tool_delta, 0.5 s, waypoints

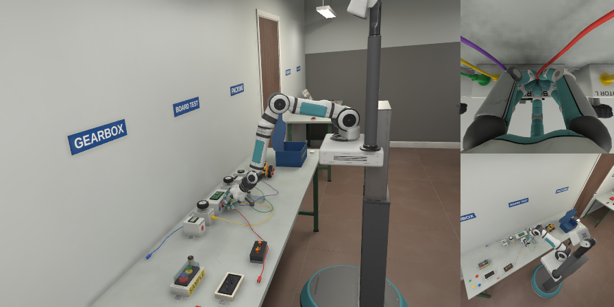R -84 797 1720, -66 71 25, -75 -57 -34, 5, tips 0 -14 146, 14 -4 146, 8 7 144, -5 7 143, -8 -5 143. Base. Camera 843, -2 28 96, 100 8 0

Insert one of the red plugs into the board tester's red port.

R500500498499500500528t500488501i511496501m508515503r489515504l483497504 B500500500
